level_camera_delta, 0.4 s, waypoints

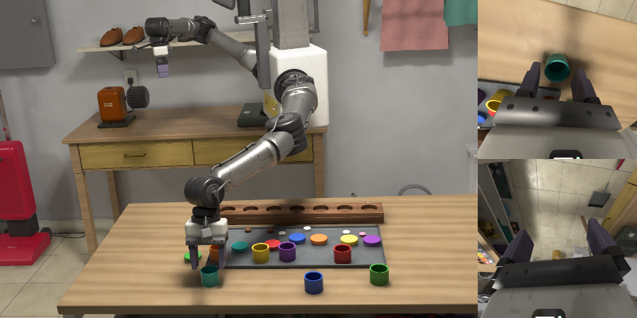R -331 432 2343, 0 100 0, -18 0 98, 94. L -130 707 1295, -3 98 -20, -99 0 12, 55. Base. Camera 763, -3 33 94, 100 8 0

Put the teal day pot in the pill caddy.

R500500500 L500519500499500500488 B500500500
